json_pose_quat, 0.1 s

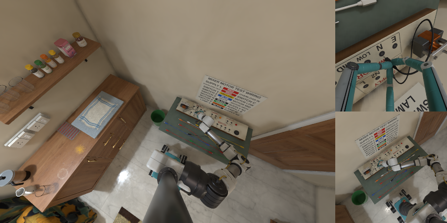R 627 -19 856, 49 42 -77, 58 50 64, 0, tips 0 -3 195, 8 1 198, -8 1 198. Base. Camera 30 21 1991, 37 20 -91, 46 -89 0
{"arm": {"position": [0.627, -0.019, 0.856], "rotation": [0.144, 0.394, 0.853, 0.311], "gripper": 0.000, "thumb": [0.000, -0.003, 0.195], "index": [0.008, 0.001, 0.198], "middle": [-0.008, 0.001, 0.198]}, "base": [0.000, 0.000, 0.000]}

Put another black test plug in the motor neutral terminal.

{"arm": {"position": [0.628, -0.018, 0.852], "rotation": [0.141, 0.395, 0.846, 0.328], "gripper": 0.026, "thumb": [0.000, 0.010, 0.190], "index": [-0.020, -0.011, 0.184], "middle": [0.021, -0.012, 0.184]}}
